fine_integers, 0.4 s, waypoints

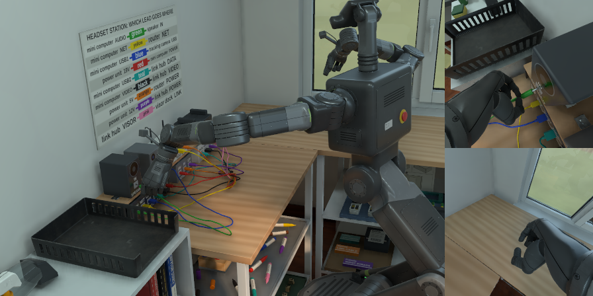R 397 -335 327, 35 21 -91, 52 -85 1, 6, tips 18 32 107, 18 63 107, 7 44 74, -10 40 66, -21 39 59. L 502 576 109, 44 -12 -89, 30 -91 28, 0, tips 17 -38 107, 19 -52 108, 7 -45 63, -11 -43 56, -22 -42 51. Base. Camera -786 1531 907, 65 -66 -38, -73 -68 -6
39716,-33537,32716,-28580,-8086,-6157,642,1768,3188,10655,1781,6265,10743,666,4394,7427,-951,4014,6570,-2132,3918,5935,50161,57612,10931,28157,5339,6187,0,1651,-3804,10671,1924,-5206,10849,679,-4517,6259,-1051,-4324,5643,-2171,-4152,5127,0,0,0

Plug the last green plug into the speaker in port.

39724,-33536,32714,-28576,-8082,-6160,616,1762,3208,10651,1790,6286,10744,663,4403,7447,-955,4009,6534,-2072,3899,5912,50415,57707,11053,28158,5339,6189,0,1950,-5403,9673,2211,-3754,9796,680,-4524,6258,-1072,-4350,5611,-2127,-4150,5123,19,7,-4
